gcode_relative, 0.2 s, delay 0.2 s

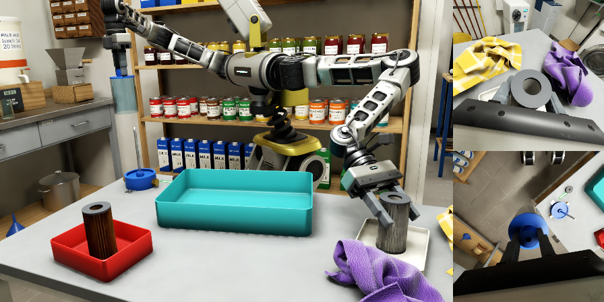R 501 -135 346, -1 0 -100, -20 98 0, 34. L 176 717 79, 8 84 -54, 100 -10 0, 56. Base. Camera 759 1150 421, -43 -86 -28, -89 46 -5

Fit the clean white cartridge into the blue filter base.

T1 G91 G1 X0.0 Y0.0 Z0.0 A0.0 B0.0 C0.0 S0.0
T2 G91 G1 X0.0 Y0.0 Z13.0 A0.0 B0.0 C0.0 S45.8
